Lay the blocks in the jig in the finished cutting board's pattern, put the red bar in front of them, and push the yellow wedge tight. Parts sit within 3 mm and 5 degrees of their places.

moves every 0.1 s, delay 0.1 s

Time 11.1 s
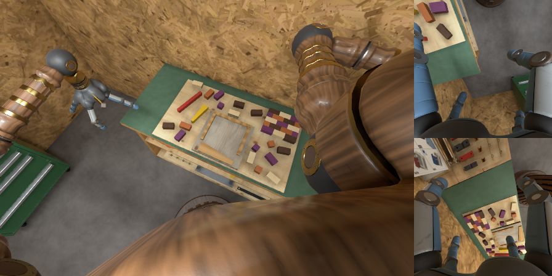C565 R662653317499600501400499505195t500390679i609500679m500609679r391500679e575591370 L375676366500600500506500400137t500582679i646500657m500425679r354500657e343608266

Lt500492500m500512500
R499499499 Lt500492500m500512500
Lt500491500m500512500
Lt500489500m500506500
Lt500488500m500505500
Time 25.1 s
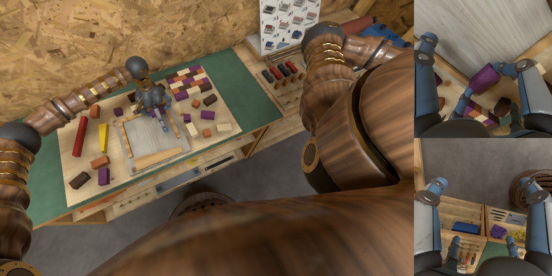C565 R664650311500600500400500509195t500390679i609500679m500609679r391500679e579590369 L430692377501600501410501456068t500544679i626500671m501457678r374500672e365608295

Lt500501500
L499495499t500502500m500498500
L498478499t500502500m500497500e497487505
L493463501499499500500t500505499i504500498m500494500r496500498e493480505
L473466508498499499500i512500492m500494500r488500492e490480502
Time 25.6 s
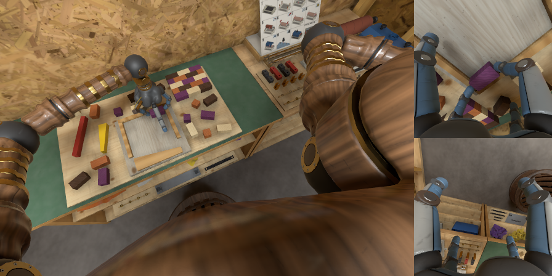C565 R664650311500600500400500509195t500390679i609500679m500609679r391500679e579590369 L429688377501600501410501456073t500547679i625500672m501455678r375500672e364606295

L454479515497498498500t500503500i515500489r485500490e489485499
L444497518496498498500i514500490r487500490e493492498
L446512517496498499500i510500493r491500493e499498500
L464526511i505500496m499499501r495500495e505506501
L483532504500499500500i502500498r497500497e508512501
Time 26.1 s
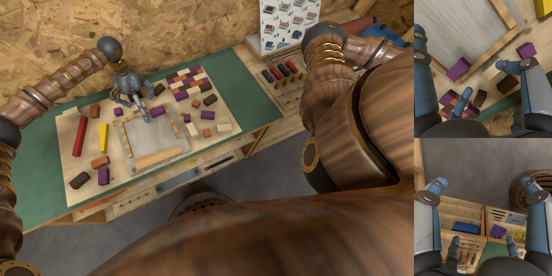C565 R664650311500600500400500509195t500390679i609500679m500609679r391500679e579590369 L407681384503600495412500453083t500552679i644500660m501449678r358500661e359600295

L495523500i503500497r499500499
L499509499r497500497
Lr497500497
Lr495500496
Lr495500496
